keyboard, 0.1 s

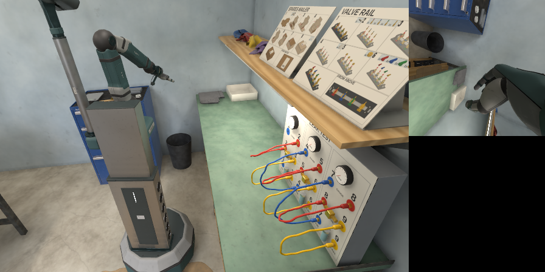R -262 460 1546, 75 57 34, -45 6 89, 19, tips 15 23 124, 15 70 125, 6 43 74. Base. Camera 909, -3 52 86, 100 6 0

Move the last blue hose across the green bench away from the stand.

> d1 B 8 0 -2.5
